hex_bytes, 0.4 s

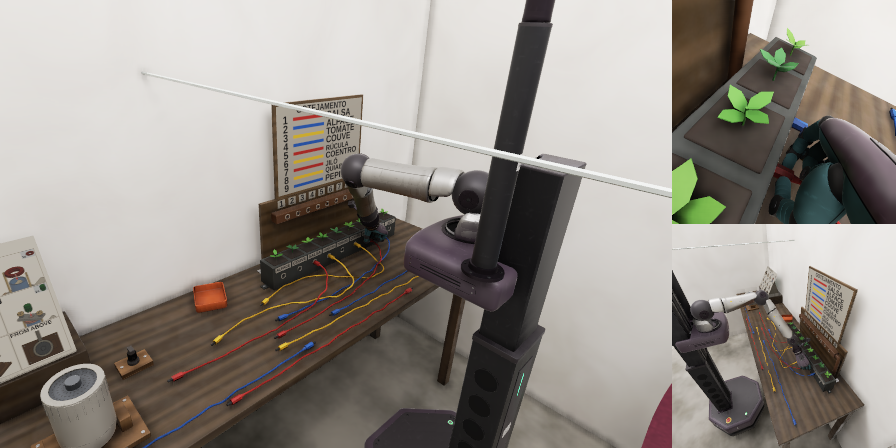R 170 799 1521, -19 96 19, 72 0 70, 1, tips 18 35 106, 18 58 108, 7 45 63, -10 43 56, -22 42 51. Base. Camera 834, 1 43 90, 100 -3 0

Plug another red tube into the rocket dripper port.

800800800800800800EBC7F77738367E68808288008008008007E8800800800800800800800
